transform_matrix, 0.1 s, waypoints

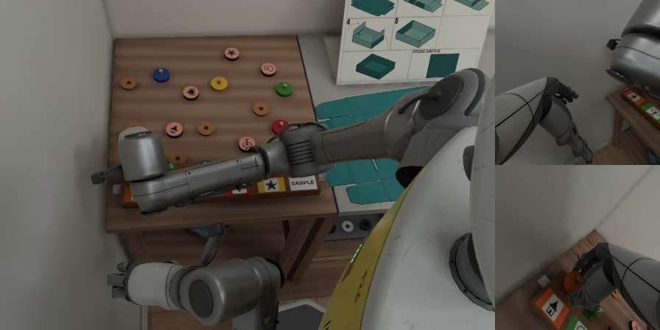R 606 -147 847, 0 0 -100, 75 -66 0, 37, tips 14 24 134, 26 78 135, 6 77 135, -11 46 60. L 410 47 926, 19 -29 -94, -86 -51 -2, 104, tips 9 10 133, 25 -112 135, 6 -113 135, -11 -113 131. Base. Camera 202 209 1718, 19 -48 -86, -88 -47 7
right matrix: 0.656 0.754 -0.002 0.606 0.754 -0.656 -0.001 -0.147 -0.002 -0.001 -1.000 0.847; gripper: 0.037; thumb: 0.014 0.024 0.134; index: 0.026 0.078 0.135; middle: 0.006 0.077 0.135; ring: -0.011 0.046 0.060
left matrix: 0.474 -0.860 0.192 0.410 -0.809 -0.511 -0.291 0.047 0.348 -0.017 -0.937 0.926; gripper: 0.104; thumb: 0.009 0.010 0.133; index: 0.025 -0.112 0.135; middle: 0.006 -0.113 0.135; ring: -0.011 -0.113 0.131
base: 0.000 0.000 0.000

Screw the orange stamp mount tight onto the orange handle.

right matrix: 0.652 0.759 -0.002 0.606 0.759 -0.652 -0.001 -0.148 -0.002 -0.001 -1.000 0.848; gripper: 0.023; thumb: 0.013 0.038 0.131; index: 0.025 0.070 0.133; middle: 0.006 0.072 0.133
left matrix: 0.473 -0.860 0.192 0.410 -0.809 -0.511 -0.290 0.046 0.348 -0.018 -0.937 0.926
